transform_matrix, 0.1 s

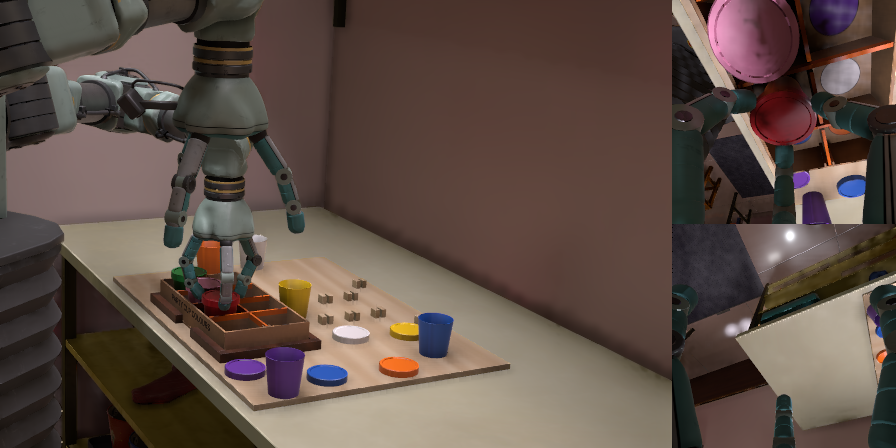R 449 57 311, 0 0 -100, 0 100 0, 142, tips 0 -82 147, 71 41 147, -71 41 147. L 216 473 72, 0 0 -100, 38 92 0, 52, tips 0 33 146, 31 -16 146, -30 -17 146. Base. Camera 1019 -914 598, -40 88 -25, 90 42 6
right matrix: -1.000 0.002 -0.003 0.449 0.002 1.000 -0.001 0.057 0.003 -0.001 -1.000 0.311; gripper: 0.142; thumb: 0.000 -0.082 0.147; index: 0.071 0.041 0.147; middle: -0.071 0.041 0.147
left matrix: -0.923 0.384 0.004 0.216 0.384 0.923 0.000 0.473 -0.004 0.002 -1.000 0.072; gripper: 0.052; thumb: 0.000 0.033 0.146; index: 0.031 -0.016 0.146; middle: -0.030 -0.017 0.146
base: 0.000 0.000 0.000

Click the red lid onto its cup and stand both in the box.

right matrix: -1.000 0.002 -0.003 0.449 0.002 1.000 0.000 0.057 0.003 0.000 -1.000 0.311
left matrix: -0.923 0.385 0.005 0.216 0.385 0.923 0.000 0.473 -0.004 0.002 -1.000 0.078; gripper: 0.056; thumb: 0.000 0.036 0.146; index: 0.033 -0.017 0.146; middle: -0.032 -0.018 0.146
